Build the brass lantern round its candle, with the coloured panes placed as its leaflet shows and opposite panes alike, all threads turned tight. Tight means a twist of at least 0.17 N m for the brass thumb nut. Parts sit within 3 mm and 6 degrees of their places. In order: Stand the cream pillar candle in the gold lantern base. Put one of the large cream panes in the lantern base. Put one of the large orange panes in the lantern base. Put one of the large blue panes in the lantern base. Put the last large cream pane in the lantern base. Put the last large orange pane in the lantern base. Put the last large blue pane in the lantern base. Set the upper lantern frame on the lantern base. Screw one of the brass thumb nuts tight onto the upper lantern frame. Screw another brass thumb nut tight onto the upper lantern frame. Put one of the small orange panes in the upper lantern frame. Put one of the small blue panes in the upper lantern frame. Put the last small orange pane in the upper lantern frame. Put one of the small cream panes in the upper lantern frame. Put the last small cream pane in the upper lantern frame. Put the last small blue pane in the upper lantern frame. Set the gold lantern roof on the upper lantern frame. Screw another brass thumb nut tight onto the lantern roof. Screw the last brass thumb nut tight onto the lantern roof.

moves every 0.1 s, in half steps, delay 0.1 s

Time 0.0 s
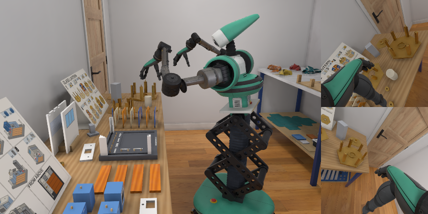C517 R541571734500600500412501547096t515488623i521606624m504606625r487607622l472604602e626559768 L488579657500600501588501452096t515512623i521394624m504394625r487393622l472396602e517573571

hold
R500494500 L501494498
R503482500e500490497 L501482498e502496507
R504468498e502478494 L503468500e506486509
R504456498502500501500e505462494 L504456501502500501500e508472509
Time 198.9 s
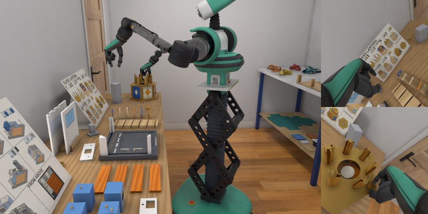C517 R471600748500600500400500493007t516531624i516562625m506543572r491540564l479539557e576526756 L445547582500600500595500469015t515474624i515432625m507457574r490460566l479461560e527530523

Rm500500497r500500497l500500498
Rm500500497r500500497l500500498
hold
Rm500500497r499501497l500501498
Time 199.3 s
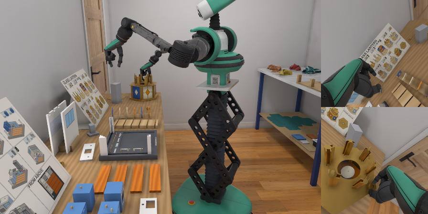C517 R471600748500600500400500493007t516531624i515562625m507544568r491540560l479540555e576526756 L445546582500600500595500469015t515474624i515432625m507457574r490460566l479461560e527530523

hold
R497496500m500500497l500501498
hold
Rm500501498r500501499
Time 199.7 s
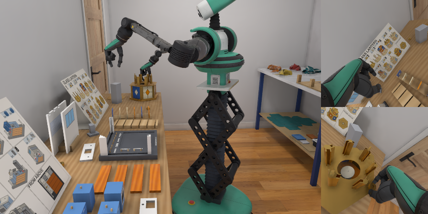C517 R471600748500600500400500493007t516531624i515562625m507544564r490541557l478541552e576526756 L445546582500600500595500469015t515474624i515432625m507457574r490460566l479461560e527530523

hold
hold
R498496499500508500500r500502499l500501499
R500496500500520500500
R500496500500528500500
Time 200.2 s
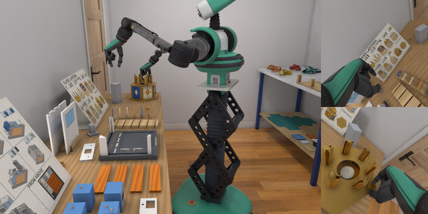C517 R471600748500600500400500498008t515531624i515562625m507545563r490542556l478542551e576526756 L445546582500600500595500469015t515474624i515432625m507457574r490460566l479461560e527530523

R498496499500530500500e494476495
R500496500500530500500
R500496500500530500500
R500498500500530500500t509532486
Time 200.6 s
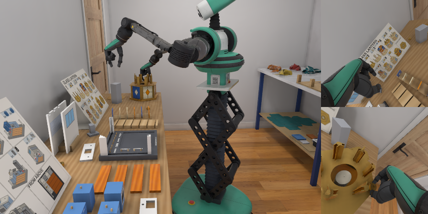C517 R471600747500600500402500519007t511531624i515562625m507545563r490543556l478542551e574522755 L445547582500600500595500469015t515474624i515432625m507457574r490460566l479461560e527530523

R499496502500530500500
R500496503500532500500
R502498501500532500500t512532487
R500498500500524500500
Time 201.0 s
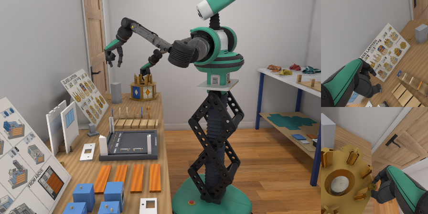C517 R471600747500600499409500541007t509531624i516562625m507545563r490543556l478542551e573521755 L445547582500600500595500469015t515474624i515432625m507457574r490460566l479461560e527530523

R500496500501512498500
R502496501t514532486
hold
hold
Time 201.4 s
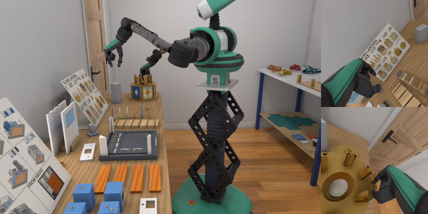C517 R471600747500600500412500548007t509531624i516562625m507545563r490543556l478542551e571521754 L444547582500600500595500469015t515474624i515432625m507457574r490460566l479461560e527530523

Rt515533486i505472487
hold
hold
hold
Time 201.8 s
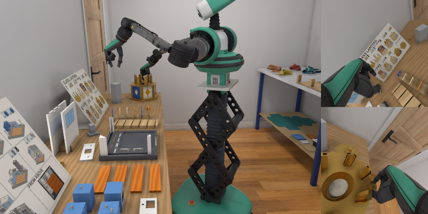C517 R471600748500600500412500548007t510531624i516562625m507545563r490543556l478542551e571521754 L444547582500600500595500469015t515474624i515432625m507457574r490460566l479461560e527530523

Rt515533485
Rt509519494i502484494
Rt500502500i500498500
Rt500499500i500501500
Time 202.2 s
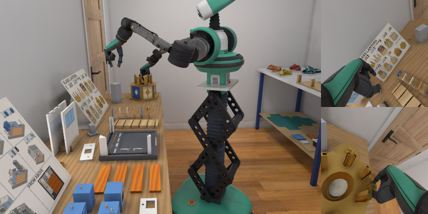C517 R471600748500600500412500547008t511531624i516563625m507545563r490543556l478542551e571521754 L444547582500600500595500469015t515474624i515432625m507457574r490460566l479461560e527530523

Rt500499500i500501500
Rt501499500i500502500
Rt501498500i500502500
Rt502492500i500507500m500499504r500499502l500499501
Rt503494500m500499507r500498506l501498505
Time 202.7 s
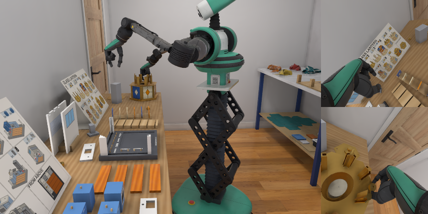C517 R471600748500600500412500548012t510528624i516566626m507545563r490543556l478542551e571521754 L445547582500600500595500469015t515474624i515432625m507457574r490460566l479461560e527530523

Rt503497500i499504500m500498507r500499505l500498504
Ri499500500m499500506r500499503l501498504
Rt502501500m499500504r500500502l500499504
R500500500m500500502r500500502l501499504
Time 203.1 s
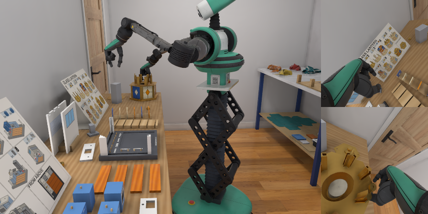C517 R471600748500600500412500548019t514523624i515571626m507543571r490541561l478540555e571521754 L445547582500600500595500469015t515474624i515432625m507457574r490460566l479461560e527530523

Rm500501502r500500502l500500503
Rr500500502
Rr500500502
Rm500500501
Rr500500502
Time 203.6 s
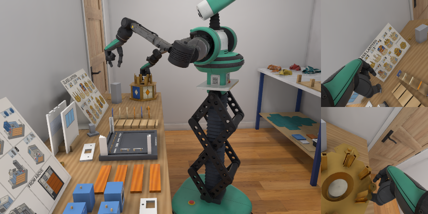C517 R471600748500600500412500548019t515523624i515571626m506544574r490541565l478539559e571521754 L445547582500600500595500469015t515474624i515432625m507457574r490460566l479461560e527530523

R501502498r500499501
Rr500499501
hold
R502498501
hold
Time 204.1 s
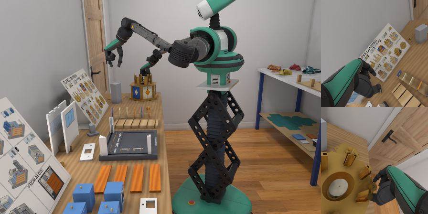C517 R471600747500600500412500548019t515523624i515571626m506543574r490540566l478539559e571521754 L445547582500600500595500469015t515474624i515432625m507457574r490460566l479461560e527530523

hold
R500488500
R500472500
R500456500e507478500
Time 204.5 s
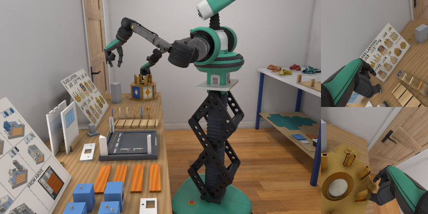C517 R471598748500600500412500548019t515523624i515571626m506543574r490540566l478539559e572521754 L445547582500600500595500469015t515474624i515432625m507457574r490460566l479461560e527530523

R501450498e507474500
R501458498
R501480498
R499490502
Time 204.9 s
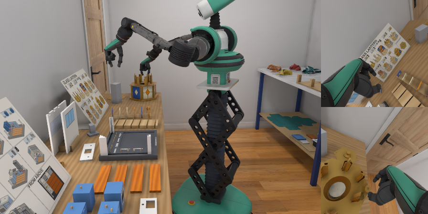C517 R472589747500600500412500548019t515523624i515571626m506543574r490540566l478539559e573517754 L445547582500600500595500469015t515474624i515432625m507457574r490460566l479461560e527529523

hold
hold
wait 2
Rt500497501i500504501m500500503
Rt500487502i500515502m499503519
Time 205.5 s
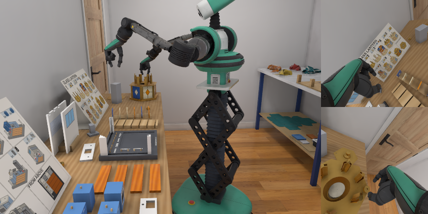C517 R471589748500600500412500548019t515523624i515571626m506543574r490540566l478539559e574516754 L445547582500600500595500469015t515474624i515432625m507457574r490460566l479461560e527529523

Rt500475501i503523501m498524542
Rt500470498i507527498m498547546
Rt501477497m499553530
Ri506512497m502537511
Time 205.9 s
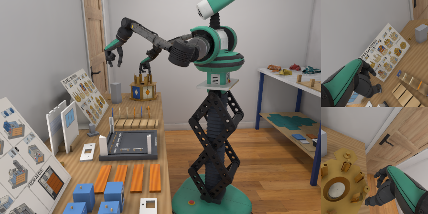C517 R471589748500600500412500548063t515500626i518594627m504564616r490540566l478539559e574516754 L445547582500600500595500469015t515474624i515432625m507457574r490460566l479461560e527529523

Rm502522501
Rm502510499
Rt500499500
Rm500502499
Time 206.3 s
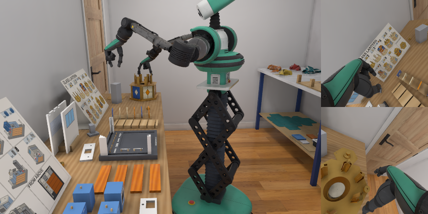C517 R471589747500600500412500548096t515488623i524606624m506605626r490540566l478539559e574516754 L445547582500600500595500469015t515474624i515432625m507457574r490460566l479461560e527529523

hold
R500496500t500503501i500492501m500497500
R500480500t500509501i500487501m500491500
R500460500t500513501i500485501m500488500
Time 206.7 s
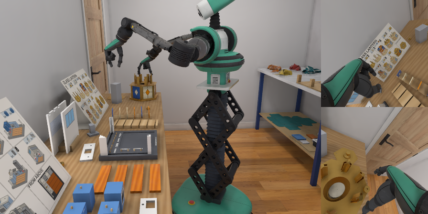C517 R471588748500600500412500548096t515489623i524601625m506605625r490540566l478539559e574516754 L445547582500600500595500469015t515474624i515432625m507457574r490460566l479461560e527529523

R501440498t500512500i500487500m500488500
R503430500t499511500i500487500m500488500
R501438498t499513500i500488500m500488500e505474496
R500456500t500515500i500487500m500488500e505480496
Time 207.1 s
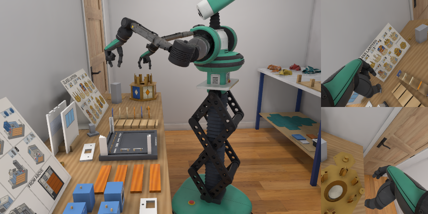C517 R471575747500600500412500548066t515505624i524583625m506589625r490540566l478539559e576513755 L445546582500600500595500469015t515474624i515432625m507457574r490460566l479461560e527529523

R500478500t500512500i500495500m500488500e500490497
Rt500510500i500495500m500489500
Rt500502500i500497500m500498500
Rt501513498i499490499m500495499r500500498l501500498
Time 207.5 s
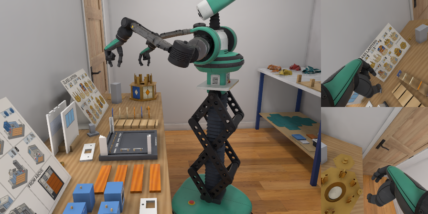C517 R471571747500600500412500548040t515519624i524574625m506574625r490540566l478539559e576510754 L445546582500600500595500469015t515474624i515432625m507457574r490460566l479461560e527530523

Rt500502500i500499500m500498500r499500500l501500500
Rt501507499i500497500m500494499r500500499
Rt500496501i501504501m500500501r500500501 B500499502
Ri500502500l500500501 B499498507
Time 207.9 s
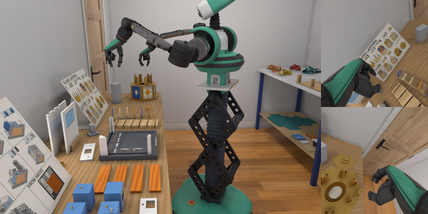C517 R471571747500600500412500548030t515525624i523570625m506571625r490540565l479539559e576510754 L445547582500600500595500469015t515474624i515432625m507457574r490460566l479461560e527530523

B498495513
B498493520
B497490527
B496488534
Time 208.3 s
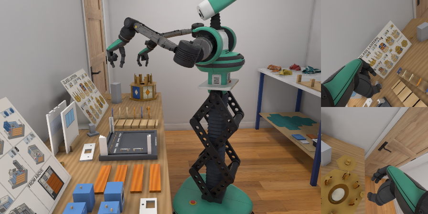C517 R468571744500600500410500544035t515522625i523572625m506572626r490540566l479539560e573510755 L449547577500600500596500474015t515474624i515432625m507457574r490460566l479461560e533530522

B495486540
B495484546
B494481552
B494479557
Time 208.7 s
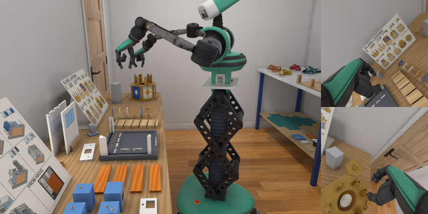C517 R460571733500600500405500532035t515522625i523572625m506572626r490540566l479539560e564510758 L463547565500600500599500486015t515474624i515432625m507457574r490460566l479461560e551530521

B493477562
B493476567
B493474571
B493473575
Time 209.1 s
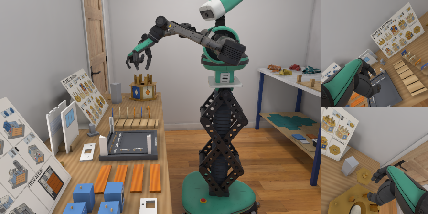C517 R451571715500600500401500513035t515522625i523572625m506572626r490540566l479539560e549510759 L486546552500600500600500505015t515474624i515432625m507457574r490460566l479461560e580530525

B492472578
B492471580
B492470582
B492470584
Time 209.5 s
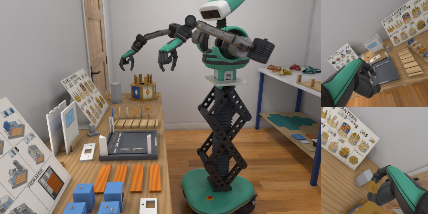C517 R445571692500600500401500490035t515522625i523572625m506572626r490540566l479539560e529510757 L517547541500600500596500529015t515474624i515432625m507457574r490460566l479461560e614530537

B491469585
B491469585
B492469585
B492470584
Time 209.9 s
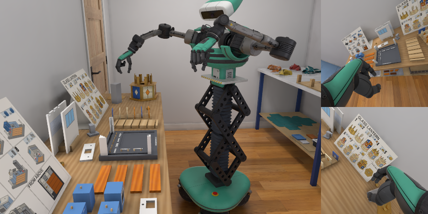C517 R444571665500600500406500465035t515522625i523572625m506572626r490540566l479539560e510510750 L553546538500600500585500552015t515474624i515432625m507457574r490460566l479461560e648530558

B492470582
B492471580
B492471579
B492473576
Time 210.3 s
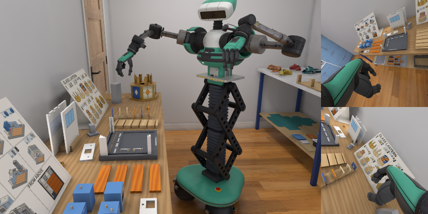C517 R450571640500600500418500443035t515522625i523572625m506572626r490540566l479539560e493510739 L586546543500600500570500571015t515474624i515432625m507457574r490460566l479461560e674530587

B492474572
B493476567
B494477563
R498500499 B494479559
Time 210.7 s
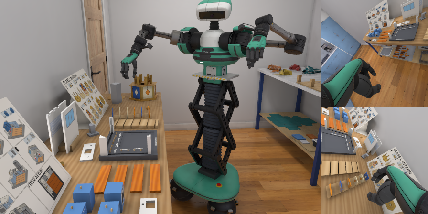C517 R460571621500600500432500427035t515522625i523572625m506572626r490540566l479539560e480510725 L614546555500600500553500585015t515474624i515432625m507457574r490460566l479461560e690530617

B494481554
B494483547
B495485541
B496487536
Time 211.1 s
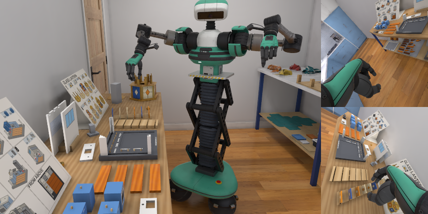C517 R470571608500600500444500417035t515522625i523572625m506572626r490540566l479539560e473510714 L632546566500600500540500592015t515474624i515432625m507457574r490460566l479461560e698530641

B497489529
B497492522
B498495515
B499497509
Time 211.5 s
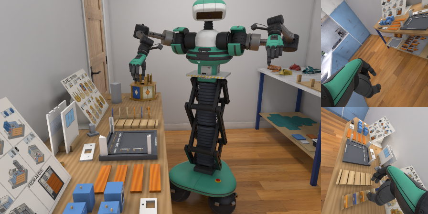C517 R475571602500600500451500413035t515522625i523572625m506572626r490540566l479539560e470510707 L640546574500600500532500595015t515474624i515432625m507457574r490460566l479461560e701530655

hold
hold
hold
hold
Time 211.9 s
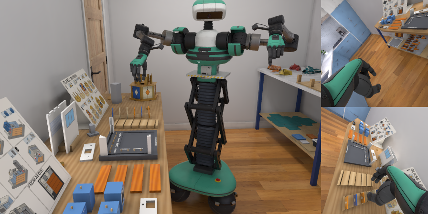C517 R477571601500600500452500412035t515522625i523572625m506572626r490540566l479539560e470510706 L642547574500600500531500595015t515474624i515432625m507457574r490460566l479461560e701530657

hold
hold
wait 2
R486500515500498500500
R472502534500494500500
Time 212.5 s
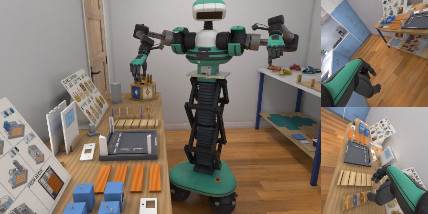C517 R476571601500600500452500412035t515522625i523572625m506572626r490540566l479539560e470510706 L642547574500600500531500595015t515474624i515432625m507457574r490460566l479461560e701530657

R452504554500490500500
R439506572500488500500
R427508585500486500500e474520595
R422508591500484500500e480524600
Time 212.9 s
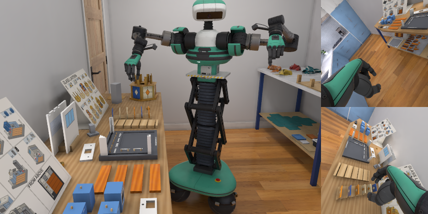C517 R465572614500600500459500409035t515522625i523572625m506572626r490540566l479539560e465513718 L642547574500600500531500595015t515474624i515432625m507457574r490460566l479461560e701530657

R421506593500484500500e487528600
R421510593501484498500e495532594
R420508590500484500500e502528584
R419510592502484501500
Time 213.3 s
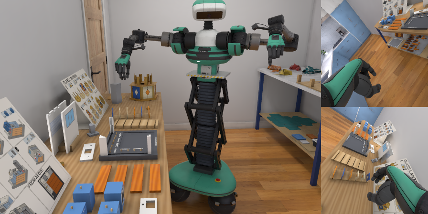C517 R448574634500600500470500405035t515522625i523572625m506572626r490540566l479539560e462519740 L642546574500600500531500595015t515474624i515432625m507457574r490460566l479461560e701529657

R419508592502484501500
R421508593501484498500
R421508593501484498500
R419508592502484501500
